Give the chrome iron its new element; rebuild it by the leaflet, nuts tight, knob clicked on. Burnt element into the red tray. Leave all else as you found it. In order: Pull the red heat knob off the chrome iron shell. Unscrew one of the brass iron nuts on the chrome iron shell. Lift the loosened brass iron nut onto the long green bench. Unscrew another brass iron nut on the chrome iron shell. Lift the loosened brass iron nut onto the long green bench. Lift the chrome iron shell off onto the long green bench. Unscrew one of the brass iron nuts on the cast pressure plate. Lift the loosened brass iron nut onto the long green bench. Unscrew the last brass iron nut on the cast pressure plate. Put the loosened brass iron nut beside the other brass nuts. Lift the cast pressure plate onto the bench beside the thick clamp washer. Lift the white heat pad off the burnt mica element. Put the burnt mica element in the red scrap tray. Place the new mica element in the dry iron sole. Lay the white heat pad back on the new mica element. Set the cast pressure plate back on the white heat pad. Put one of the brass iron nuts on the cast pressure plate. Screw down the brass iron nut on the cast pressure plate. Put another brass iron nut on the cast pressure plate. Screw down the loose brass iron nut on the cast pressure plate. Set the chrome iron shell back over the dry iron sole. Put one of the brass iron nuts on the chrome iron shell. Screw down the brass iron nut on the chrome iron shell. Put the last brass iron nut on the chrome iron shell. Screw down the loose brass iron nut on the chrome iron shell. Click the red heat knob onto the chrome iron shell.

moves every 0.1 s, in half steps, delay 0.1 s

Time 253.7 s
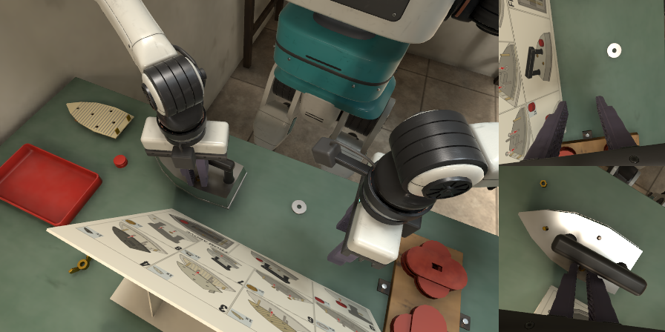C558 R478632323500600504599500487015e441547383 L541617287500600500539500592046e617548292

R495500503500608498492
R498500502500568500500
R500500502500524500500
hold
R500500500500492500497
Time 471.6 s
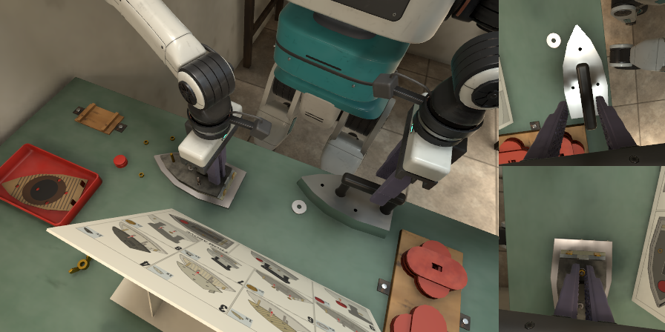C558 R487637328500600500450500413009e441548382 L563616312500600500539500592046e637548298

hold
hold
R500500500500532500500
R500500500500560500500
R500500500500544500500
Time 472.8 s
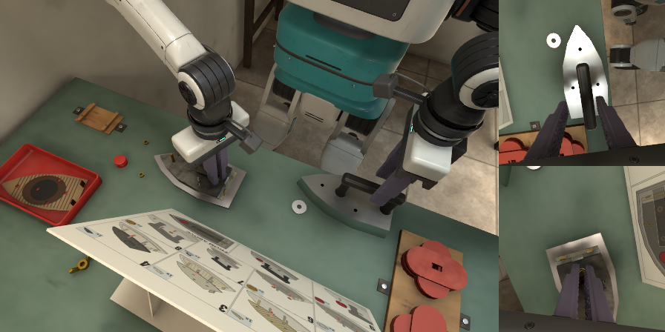C558 R487637327500600500425500434013e441548382 L563616312500600500539500592046e637548298

hold
R500500500500492500500
R500500500500452500500
R500500500500408500500
R500500502500388500500e500502500
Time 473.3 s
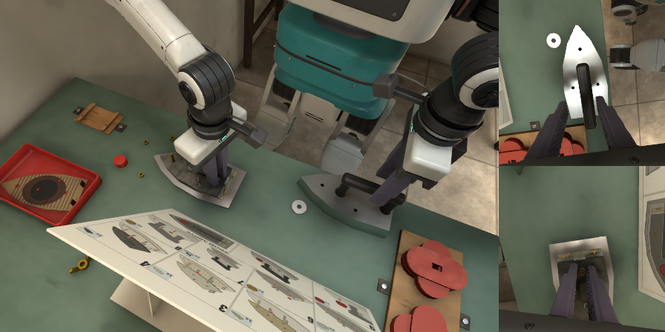C558 R487637327500600500444500417015e441548382 L563616312500600500539500592046e637548298

R500500502500394500500
R500500500500434500500
R500500500502476500485
hold
R500500500500500500500
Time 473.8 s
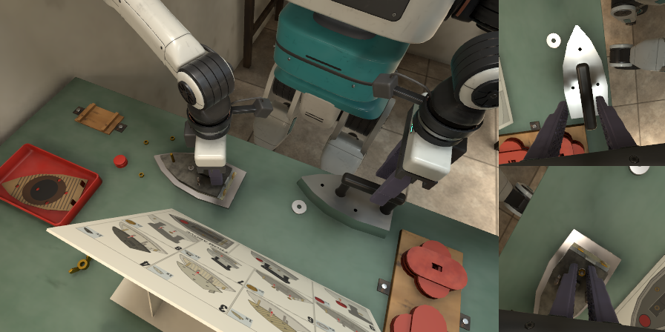C558 R487637328500600500504500400015e440549383 L563616312500600500539500592046e637548298

hold
hold
hold
R500500500500534500500
R500500498500560500500
R500500500500544500500
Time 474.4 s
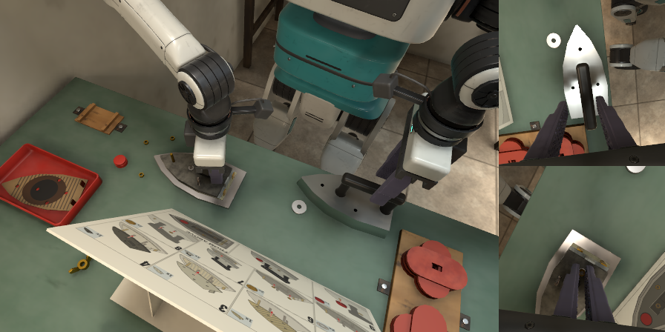C558 R487637328500600500494500400010e440549383 L563616312500600500539500592046e637548298

hold
hold
R500500500
R500500500500506500500
R500500500500534500500
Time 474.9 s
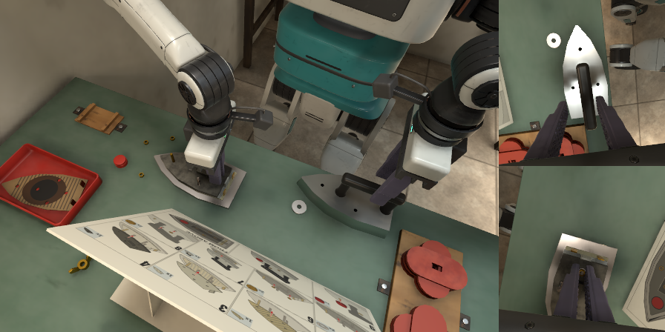C558 R487637328500600500475500403010e440549383 L563616312500600500539500592046e637548298

R500500500500556500500e503492497
R500500500500542500500
R500500500500516500500
hold
hold
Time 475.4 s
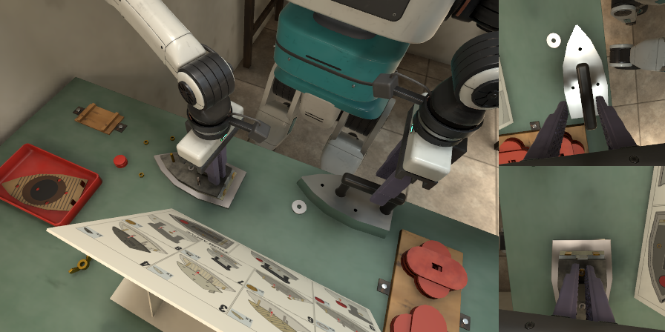C558 R487637328500600500448500415010e441548382 L563616312500600500539500592046e637548298

R500500500500500500510
R500500500500500500505
hold
hold
hold
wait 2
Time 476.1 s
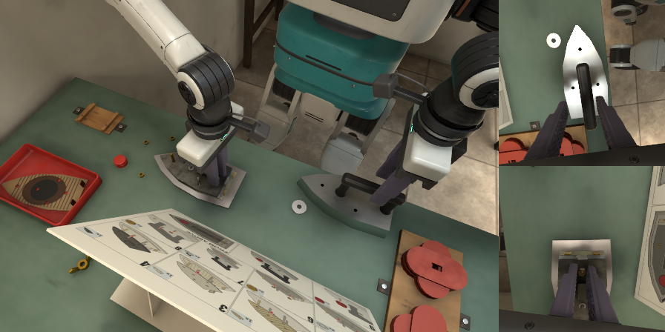C558 R487637328500600500448500415015e441548382 L563616312500600500539500592046e637548298

hold
R500486500
R496472501500500500505
R482460510500498500500
R464456522500496500500
R435468541500494500500
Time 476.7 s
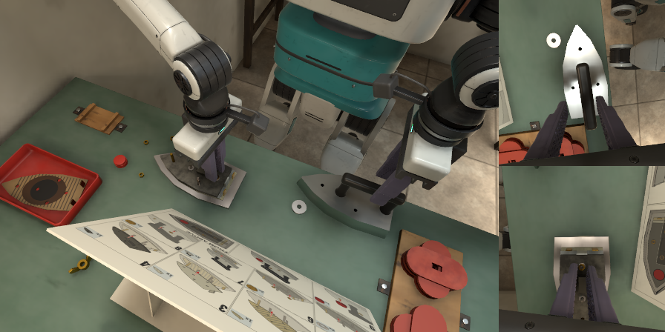C558 R486631328500600500448500415015e439545385 L563616312500600500539500592046e637548298

R407484553500492500500
R391496563502490500500
R386506568502490500500e461508605
R391530565500490502500e470516599
R404548558500490502500e481526580
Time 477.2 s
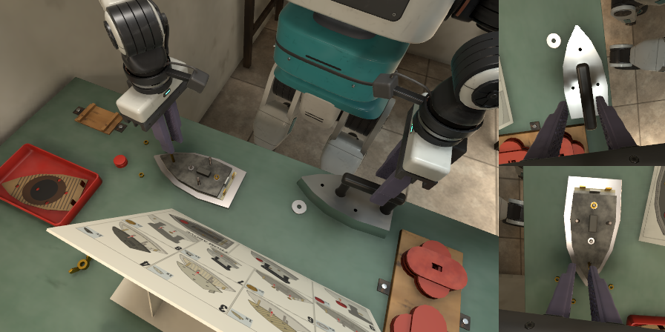C558 R461627343500600500455500411020e428545409 L563616312500600500539500592046e637548298

R428546544e489526554
R451532529502496502500e494516536
R475516516e498506517
Re499502506
R500498498500500500500
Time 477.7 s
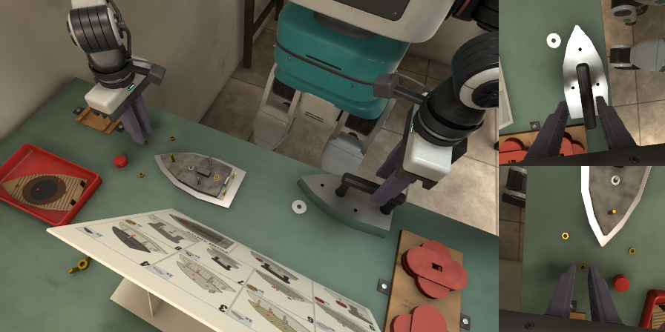C558 R443637354500600500460500408020e425550424 L563616312500600500539500592046e637548298

hold
R500500500
R500502500500502500500
R500502500500510500500
R500502500500520500500
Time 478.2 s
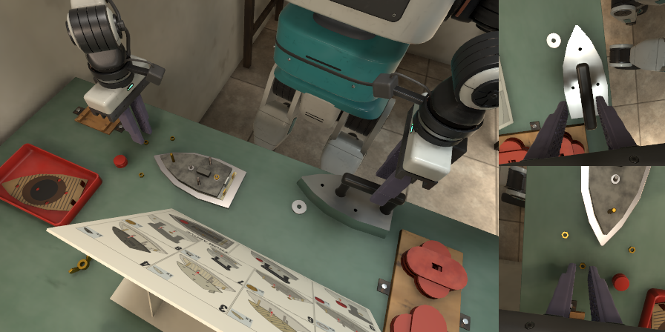C558 R443637354500600500460500408020e425550424 L563616312500600500539500592046e637548298

R500502500500524500500
R500504500500524500500
R500504500500526500500
R500504498500526500500
R500504498500522500500
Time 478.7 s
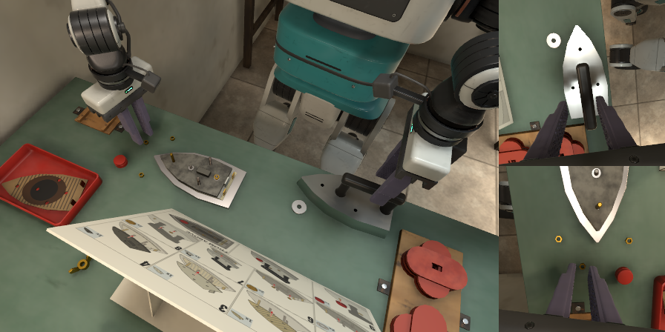C558 R443638354500600500441500419020e424551424 L563616312500600500539500592046e637548298

R500508500500518500500
R500518500500510500500e500498498
R500526500
R500518500
hold
